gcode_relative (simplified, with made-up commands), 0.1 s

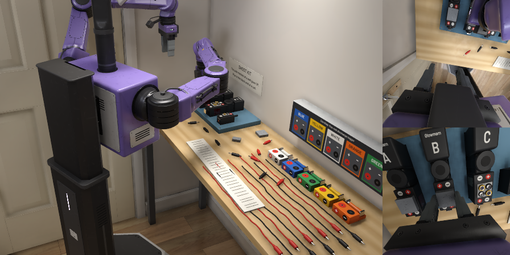R 591 11 83, 3 -8 -100, -38 -92 6, 40. L 490 151 272, 1 0 -100, -38 -93 0, 55. Base. Camera -723 -1062 823, 66 58 -48, 67 -75 1

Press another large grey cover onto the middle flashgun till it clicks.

T1 G91 G1 X0.3 Y1.2 Z-0.3 A0.8 B0.7 C0.2 S29.9
